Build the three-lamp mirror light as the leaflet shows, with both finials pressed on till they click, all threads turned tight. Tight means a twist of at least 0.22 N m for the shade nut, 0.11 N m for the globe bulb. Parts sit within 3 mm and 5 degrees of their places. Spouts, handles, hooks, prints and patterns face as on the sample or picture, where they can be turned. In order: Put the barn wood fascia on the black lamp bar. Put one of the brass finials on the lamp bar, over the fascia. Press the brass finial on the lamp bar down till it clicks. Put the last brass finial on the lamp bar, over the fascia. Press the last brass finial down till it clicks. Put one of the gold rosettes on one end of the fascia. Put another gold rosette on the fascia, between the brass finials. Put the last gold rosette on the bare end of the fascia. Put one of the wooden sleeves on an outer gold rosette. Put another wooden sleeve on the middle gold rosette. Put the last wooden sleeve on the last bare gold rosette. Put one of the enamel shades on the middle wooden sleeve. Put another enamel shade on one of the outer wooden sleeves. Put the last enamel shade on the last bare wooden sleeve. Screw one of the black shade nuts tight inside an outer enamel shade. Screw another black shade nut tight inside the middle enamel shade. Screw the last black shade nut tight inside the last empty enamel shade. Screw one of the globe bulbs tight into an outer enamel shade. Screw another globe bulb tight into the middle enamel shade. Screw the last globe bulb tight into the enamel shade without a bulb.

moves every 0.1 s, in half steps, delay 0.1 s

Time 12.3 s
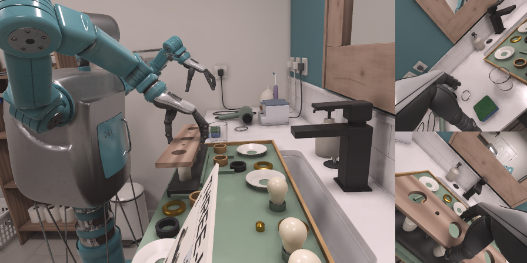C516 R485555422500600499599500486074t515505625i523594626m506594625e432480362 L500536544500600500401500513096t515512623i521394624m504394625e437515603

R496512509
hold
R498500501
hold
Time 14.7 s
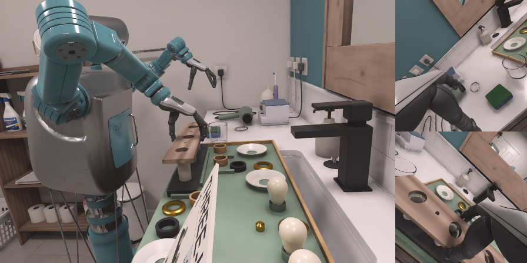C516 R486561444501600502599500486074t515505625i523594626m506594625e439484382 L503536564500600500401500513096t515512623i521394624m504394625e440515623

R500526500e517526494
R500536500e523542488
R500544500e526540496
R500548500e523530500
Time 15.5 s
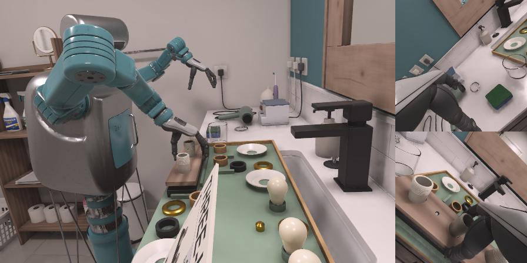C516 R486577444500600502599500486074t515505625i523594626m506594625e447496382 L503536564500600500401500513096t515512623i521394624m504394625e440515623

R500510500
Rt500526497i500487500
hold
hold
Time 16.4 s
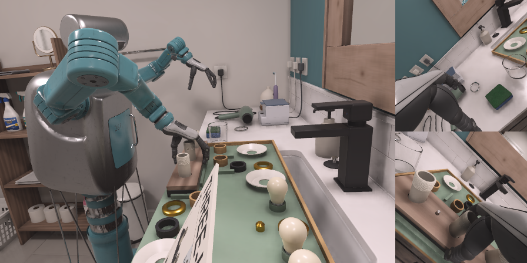C516 R486580444501600502599500487077t515503624i524595625m506595625e449498382 L503536564500600500401500513096t515512623i521394624m504394625e440515623

R498480501t500499500i500502500m500502500
R500460500t500493500i500505500m500506500
R500442500498500501500t500492500i500506500
R500428500i500503500m500502500
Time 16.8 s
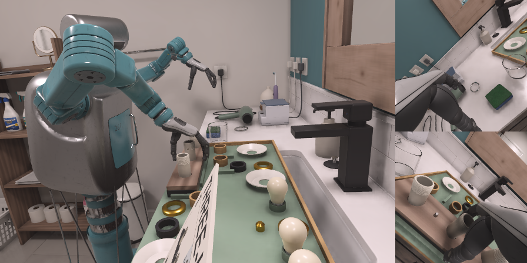C516 R486575444501600502599500487084t515500624i524598625m506598625e446495381 L503536564500600500401500513096t515512623i521394624m504394625e440515623

R499422498498502501500i500499500
R498428489497502499500
R496442479
R497464476e466500476
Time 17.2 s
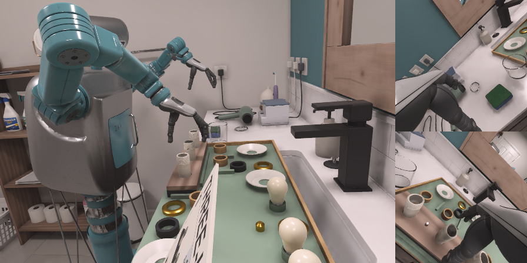C516 R486559443500600501599500486092t515494624i524600625m506600625e438486381 L503536564500600500401500513096t515512623i521394624m504394625e440515623

R499482479
R500494488
hold
hold
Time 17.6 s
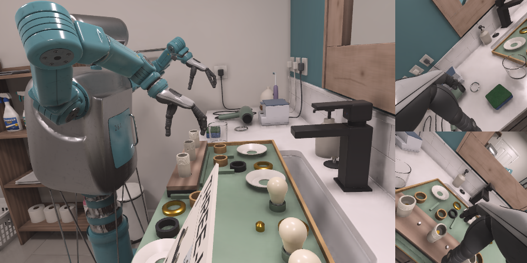C516 R485554439501600500599500486092t515493624i524600625m506600625e433486377 L503536564500600500401500513096t515512623i521394624m504394625e440515623

hold
B500499500
B500490500
B500475500
B500462501
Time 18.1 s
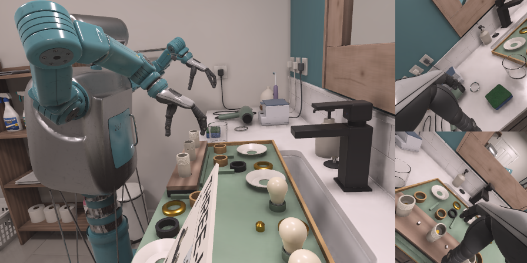C516 R485554438500600500599500486092t515493624i524600625m506600625e433486375 L503536563500600500401500513096t515512623i521394624m504394625e439515621

B500458501
B500463500
B500477500
hold
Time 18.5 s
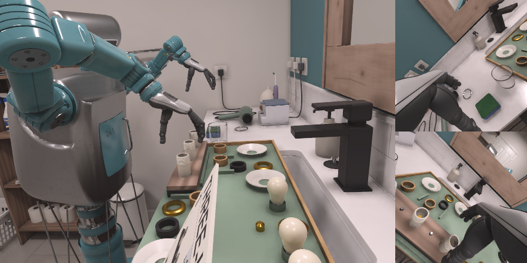C516 R483554420501600500599500486092t515493624i524600625m506600625e431486359 L500536545500600500401500513096t515512623i521394624m504394625e437515605

hold
hold
hold
hold
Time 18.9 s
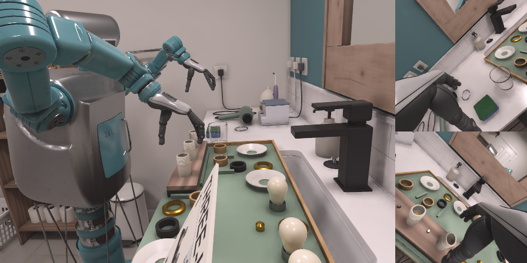C516 R483554420501600500599500487092t515493624i524600625m506600625e431486357 L500536545500600500401500513096t515512623i521394624m504394625e437515603

hold
hold
hold
R501498494500502500500
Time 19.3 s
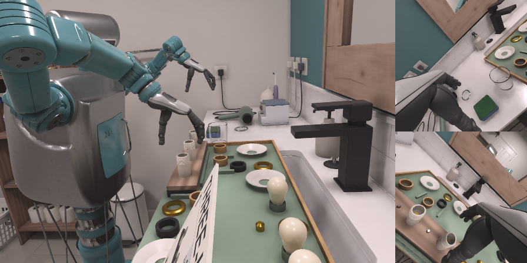C516 R483554420501600500599500487092t515493624i524600625m506600625e431486357 L500536545500600500401500513096t515512623i521394624m504394625e437515603

R503496486499504498500
R505494478496506498500
R507492470495510496500e481488495
R508488460495512496500e474486495
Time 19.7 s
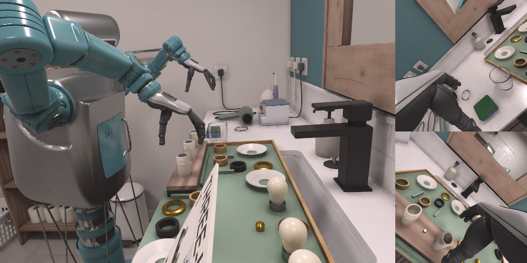C516 R483553417501600499599498484092t515493624i524600625m506600625e429486356 L500536544500600500401500513096t515512623i521394624m504394625e437515603

R507484451495516496500e468490489
R507482442494518494500e464492487
R507480435493520493500e459492487
R504478427495524491500e454494486
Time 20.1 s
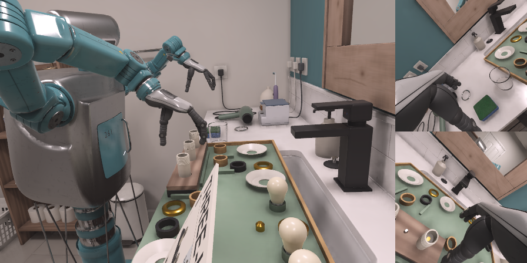C516 R485550406505600495596494473092t515493624i524600625m506600625e423484354 L500536544500600500401500513096t515512623i521394624m504394625e437515603

R500478420496526493500e448496485
R495478416496526493500e446500484
R490478415498528492500e443506484
R485478415500530493500e442510482
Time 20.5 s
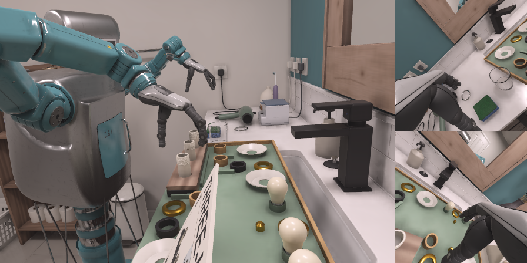C516 R485546390509599491589488457092t515493624i524600625m506600625e412484351 L500536544500600500401500513096t515512623i521394624m504394625e437515603

R481482416503530493500e442516482
R476488416503530493500e443522484
R474496420504530495500e446530481
R474500427507528496500e452536483
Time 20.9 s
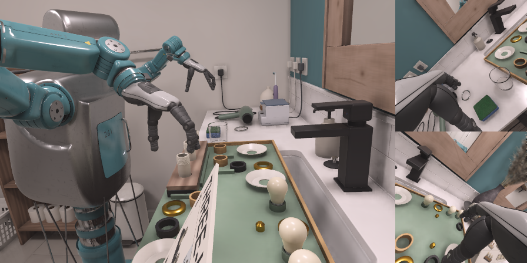C516 R482542371512599491577485438092t515493624i524600625m506600625e399488346 L500536544500600500401500513096t515512623i521394624m504394625e437515603

R472506435510526496500e455540483
R473514444512522497500e458542486
R476522454512520497500e467548485
R481528462513518499500e476554484
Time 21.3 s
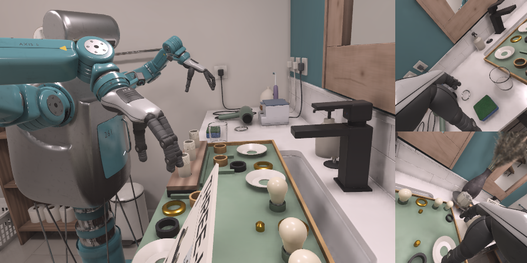C516 R476543357514599496564488424092t515493624i524600625m506600625e389497343 L500536544500600500401500513096t515512623i521394624m504394625e437515603

R486532473514514501500e487556487
R493534485514510501500e497558488
R500534496513506502500e504556488
R505534504512504504500e513556487
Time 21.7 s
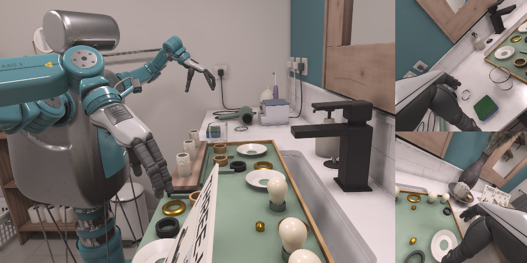C516 R473550352515599506555497417092t515493624i524600625m506600625e385509340 L500536544500600500401500513096t515512623i521394624m504394625e437515603

R512532512512500504500e521552489
R519528519509498504500e528540492
R521524522507496503500e536532494
R521520527503494505500e537530496
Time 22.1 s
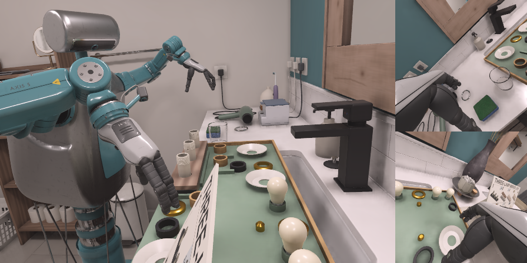C516 R475556354512598514555505416092t515493624i524600625m506600625e389519338 L500536544500600500401500513096t515512623i521394624m504394625e437515603

R524514527501492506500
R524510527500490504500e544522499
R524508528498490504500e539508499
R525502525495490503500e538492500
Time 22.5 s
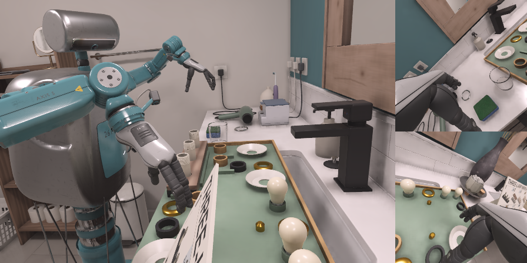C516 R480560360508598517559509420092t515493624i524600625m506600625e398525337 L500536544500600500401500513096t515512623i521394624m504394625e437515603

R521498522493492504500e540488504
R519496519491492505500e534488502
R517494516490492504500e534488505
R515492512490494504500e528486504
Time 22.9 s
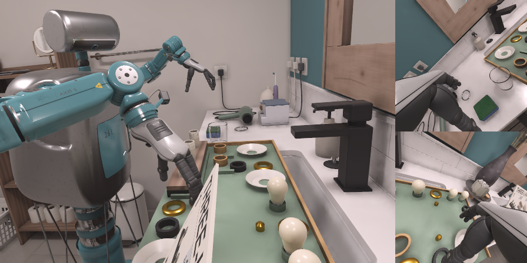C516 R484560365503599512564507423092t515493624i524600625m506600625e406523338 L500536544500600500401500513096t515512623i521394624m504394625e437515603

R514492510492496502500e524484504
R511492507492496502500e518486503
R509492506491496501500e517486504
R508494505492496502500e513490502
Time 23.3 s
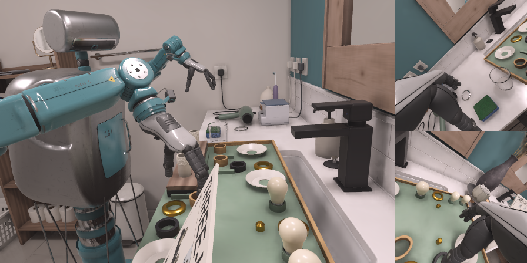C516 R487558367501600506567503425092t515493624i524600625m506600625e412520339 L500536544500600500401500513096t515512623i521394624m504394625e437515603

R507494503494498501500e515490505
R503496501496500500500e509492504
R503494501497500499500
R500498500498498501500
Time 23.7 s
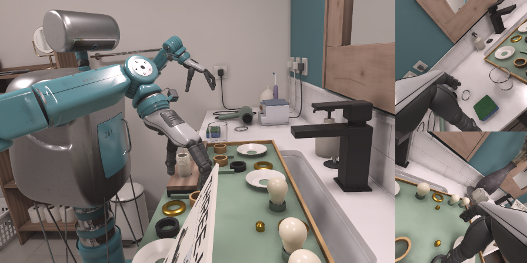C516 R489557367500600501568500426092t515493624i524600625m506600625e414518340 L500536544500600500401500513096t515512623i521394624m504394625e437515603

hold
R500500500
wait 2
R500508500t500506500i500495500m500494500
R500520500t500512500i500489500m500489500
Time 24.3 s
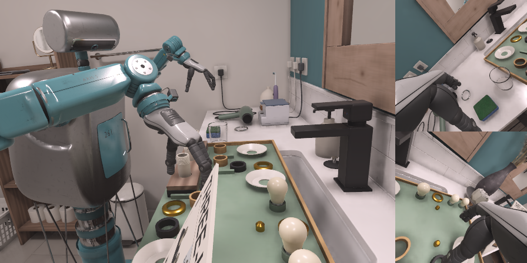C516 R489557367500600500568500427092t515493624i524600625m506600625e415518340 L500536544500600500401500513096t515512623i521394624m504394625e437515603

R500538500t500512500i500488500m500488500
R501554502t500512500i500489500m500488500
R501562502t500512500i500488500m500488500
R500560500t500512500i500488500m500488500
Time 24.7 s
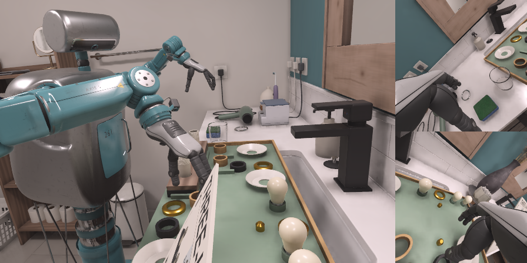C516 R489564367500600500568500427065t515507624i524587626m506587625e414520340 L500536544500600500401500513096t515512623i521394624m504394625e437515603

R500546500t500510500i500488500m500488500
R500528500t500508500i500494500m500495500
R500512500t500502500i500496500m500496500
Rt500502500
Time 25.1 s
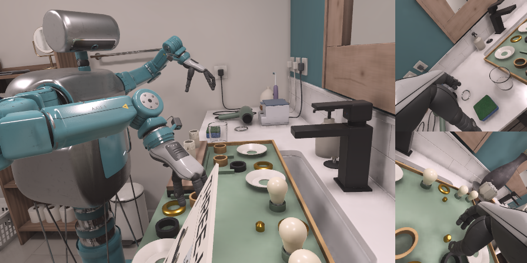C516 R489574368500600500568500427038t515520624i524573626m506573625e414523339 L500536544500600500401500513096t515512623i521394624m504394625e437515603

Rt500504499i499496499m500496499
Rt500501500i499500500m500499500
R500502500i500501500
R498512501499502498500t500499500
R498524501m500501500
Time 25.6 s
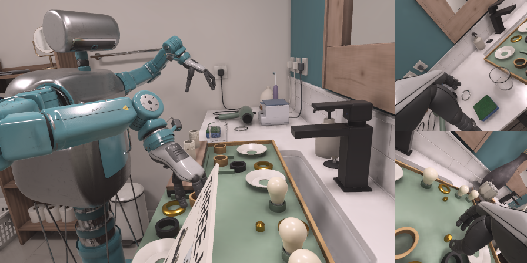C516 R489574368500600500568500427033t515522624i523571625m506570625e414523339 L500536544500600500401500513096t515512623i521394624m504394625e437515603

R498536501
R500542500
R500536500
R500524500e503500501
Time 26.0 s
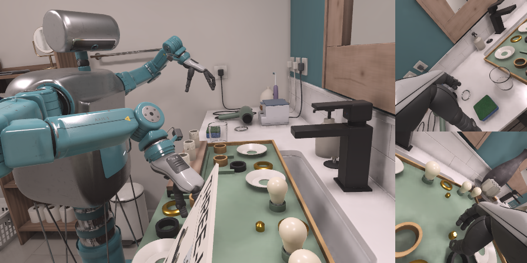C516 R488581368500600500568499426034t515522624i524571625m506571625e415525340 L500536544500600500401500513096t515512623i521394624m504394625e437515603

R500512500
hold
hold
hold
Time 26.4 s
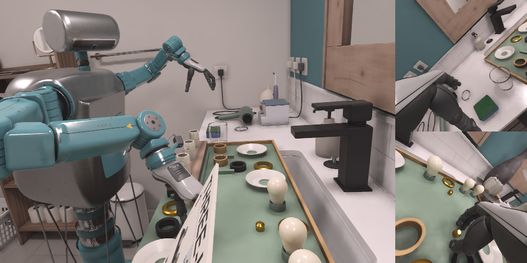C516 R488585368501600500568499426034t515522624i524571625m506571625e415525340 L500536544500600500401500513096t515512623i521394624m504394625e437515603

Rt500504500i500495500m500496500
hold
Rt500504500i500495500m500496500
Rt500503500i500495500m500496500
Rt500503500i500495500m500496500
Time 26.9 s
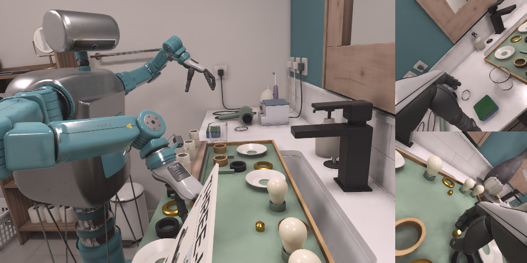C516 R488585368501600500568499426025t515526624i524566625m506567625e415525340 L500536544500600500401500513096t515512623i521394624m504394625e437515603

Rt500503500i500495500m500496500
Rt500504500i500495500m500496500
Rt500504500i500495500m500496500
Rt500504500i500494500m500496500
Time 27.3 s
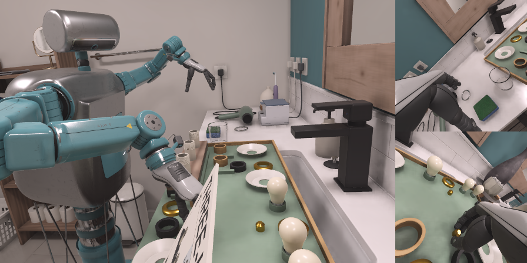C516 R488585368501600500568499426016t515530624i524560626m506562625e415525340 L500536544500600500401500513096t515512623i521394624m504394625e437515603

Rt500499500i500498500m500496500
Ri500500499m500495500
Rm500495500
Rt500502500i499498500m501500500
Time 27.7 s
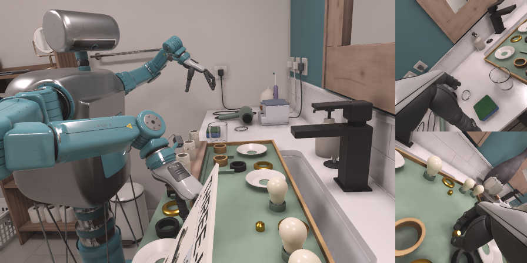C516 R488585368501600500568499426013t515529624i524558625m506557625e415525340 L500536544500600500401500513096t515512623i521394624m504394625e437515603

Rt500507499i499496500m500500499
Rt500510498i499495499m500499498
Rt501507498
R500494500t501507498i499495498m500497498
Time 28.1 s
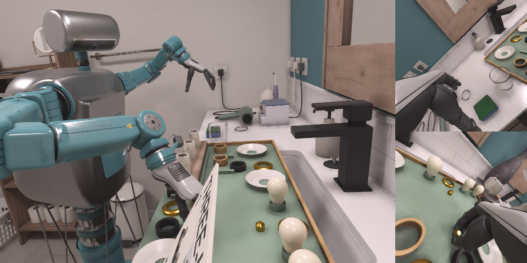C516 R488585368501600500568499426011t515531624i524557626m506557625e415525340 L500536544500600500401500513096t515512623i521394624m504394625e437515603

R500480500t501508498m500496499
R500458500
R500432500
R500414500
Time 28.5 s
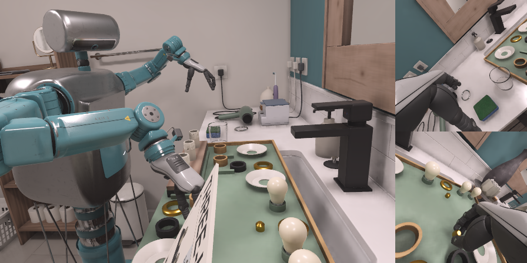C516 R488578368501600500568499426011t515531624i524556625m507557625e415524340 L500536544500600500401500513096t515512623i521394624m504394625e437515603

R500404500
R501410516
R500424545e535466511
R501448574
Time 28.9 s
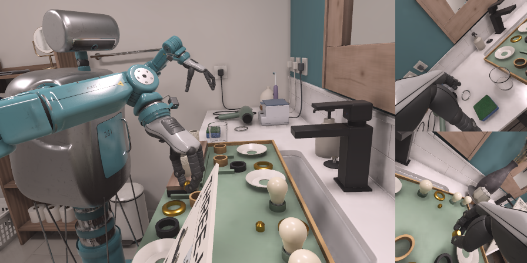C516 R488559370501600500568499426011t515531624i524556625m507557625e415519340 L500536544500600500401500513096t515512623i521394624m504394625e437515603

R502472595
R502490607e586474541
R500498610e585456551
R500498610t502510497i499495498m499496498e579438564 Le502500499
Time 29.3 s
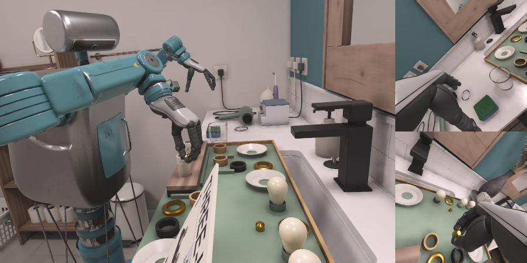C516 R489554390501600499568499426011t515531624i524556625m507557625e430513346 L500536544500600500401500513096t515512623i521394624m504394625e437515603

R502498609t502512497i499494498e574430574
R502498609t502513497m500495498e566422588
R502498609501502502500e559426595
R502498609i498493498m500495498e550432603
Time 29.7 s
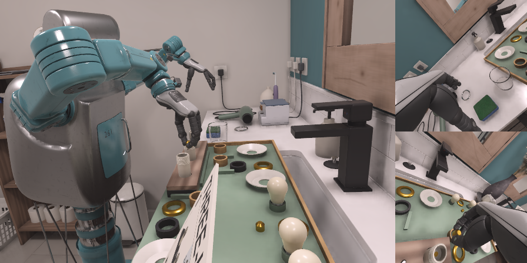C516 R489553414501600499568499426010t515532624i524557626m506557625e446498362 L500536544500600500401500513096t515512623i521394624m504394625e437515603

R500500610i498493497e543444608
R499498609e541468604
R502498609e540488602
R502504609e533496604
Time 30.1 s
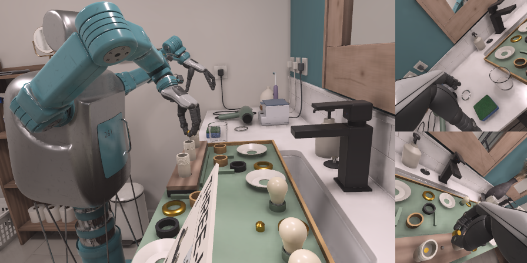C516 R489553437500600499567499426010t515532624i524557625m506557625e456487385 L500536544500600500401500513096t515512623i521394624m504394625e437515603

R501508608502500499500e528504603
R500520592
R501540563
R501556532
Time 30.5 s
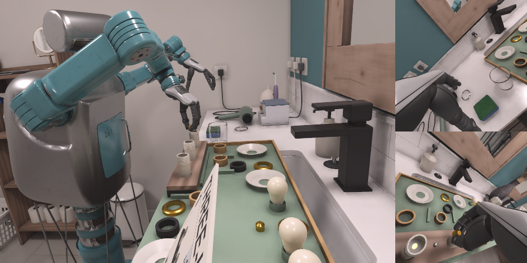C516 R489556458500600499567499426010t515532624i524557625m506557625e463488406 L500536544500600500401500513096t515512623i521394624m504394625e437515603

R502560511
R501554502t502508497i499495498m500497498
R500544500
R500528500i499495499
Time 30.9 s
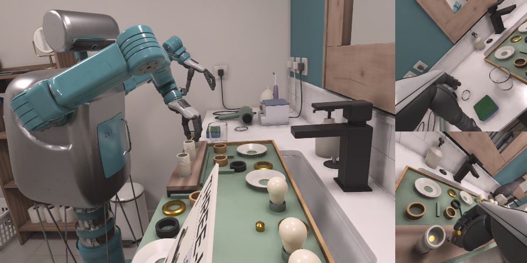C516 R489568461500600500567500426010t515532624i524557625m506557625e466495412 L500536544500600500401500513096t515512623i521394624m504394625e437515603

Rt501508498
hold
hold
R498504497503500498500
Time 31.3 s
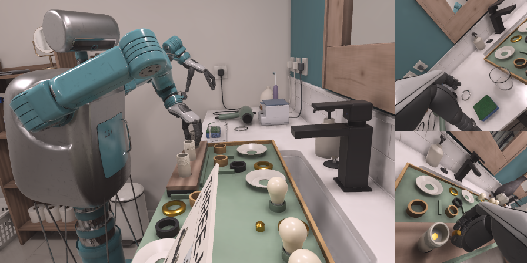C516 R489571461501600500567500426010t516531624i524557626m507557625e467497413 L500536544500600500401500513096t515512623i521394624m504394625e437515603

R495508496507500496500
R495512496507500496500
R496514498505500497500
R499514498e501504502
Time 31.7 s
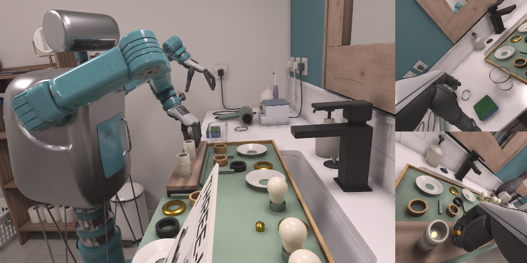C516 R489573460503600504567501426010t516531624i524557626m507557625e467497411 L500536544500600500401500513096t515512623i521394624m504394625e437515603

R500514500e501502502
R500512500e502506503
R500512500e501502502
Re501502502
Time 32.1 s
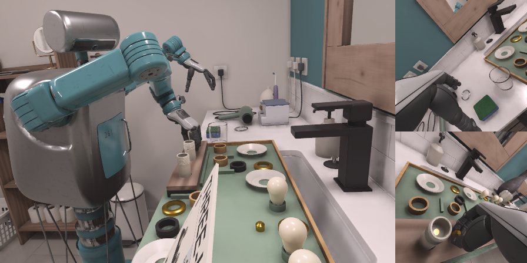C516 R489576460503600505567501426010t516531624i524557626m507557624e468499411 L500536544500600500401500513096t515512623i521394624m504394625e437516603

hold
hold
hold
Rt500506499i499496499m500498500
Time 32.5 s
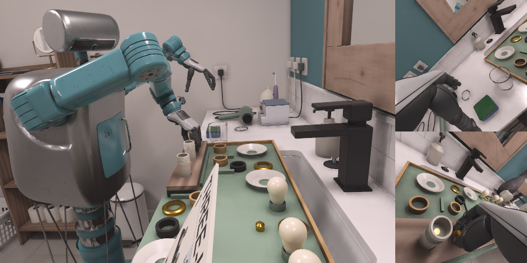C516 R489576460503600505567501426010t516531624i524557626m507557624e468499411 L500536544500600500401500513096t515512623i521394624m504394625e437515603

R500500500500498500500t500502500i500499500m500499500
Rt500499500i500501500m500501500
R500500500t500499500i500501500
R500496500t500498500i500502500m500502500
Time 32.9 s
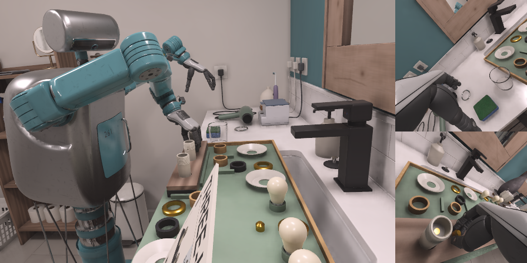C516 R489576460503600505568501426013t515530625i524558626m507557625e468499411 L500536544500600500401500513096t515512623i521394624m504394625e437515603

R498490501t500498500i500503500m500503500
R498486501500502500500t500497500i500503500m500503500
R500486500t500499500
R500490500t500501500i500503500m500503500
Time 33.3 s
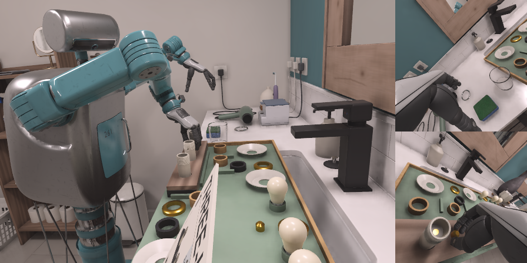C516 R488574460503600505567501426018t515527625i524561626m507561625e467498411 L500536544500600500401500513096t515512623i521394624m504394625e437515603

Rt500502500i500504499m500503500
Ri500503499
hold
Rt500504500i500497500m500498500
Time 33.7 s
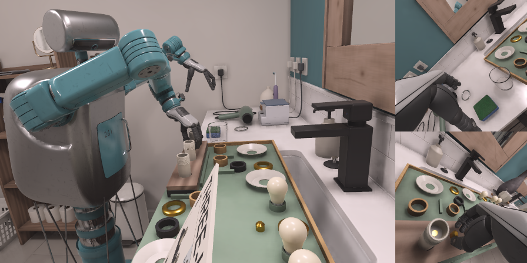C516 R488573460503600505567501426020t515529625i524565625m507564625e467497410 L500536544500600500401500513096t515512623i521394624m504394625e437515603

Rt500506500i499496500m500496500
R500502500i499496500m500496500
Rt500505500i500495500m500496500
Rt500505500i500496500m500496500
Rt500501500i500495500m500496500
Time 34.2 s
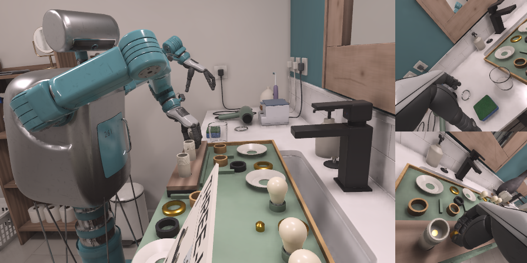C516 R488573460503600505567501426010t515535625i524560625m507559625e467497410 L500536544500600500401500513096t515512623i521394624m504394625e437515603

Rt500499499i500495500m500495500
Ri500495500m499500500
R500502500t500502500i500499500m500499500
R500508500t500507499i499499499m500498499
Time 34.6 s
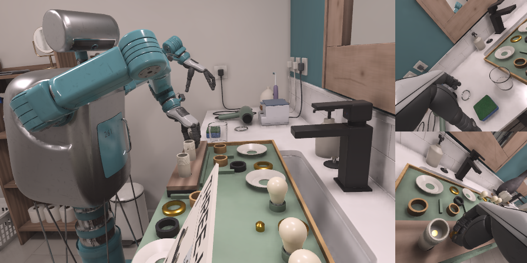C516 R488573460503600505567501426006t515534624i524554626m507556626e467497410 L500536544500600500401500513096t515512623i521394624m504394625e437515603

R500514500t501509498i499498498m500496498
R500520500i499498499
R500524500
R500524500
